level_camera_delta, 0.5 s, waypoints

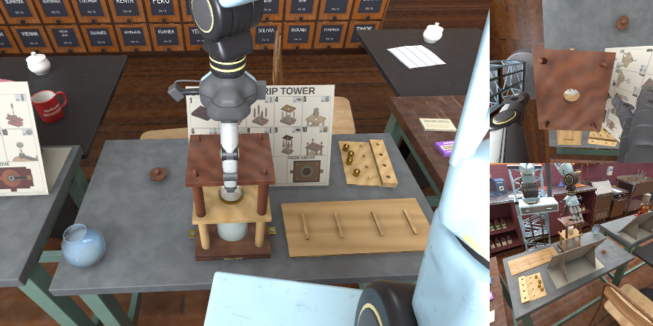R -28 452 489, -1 100 0, -4 0 100, 152, tips 0 -90 176, 30 121 160, 0 88 178, -30 123 158. Camera 765, 0 71 70, 100 -1 0

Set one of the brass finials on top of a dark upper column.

R500485501501500500500t500499500i500504496m500500500r500501498
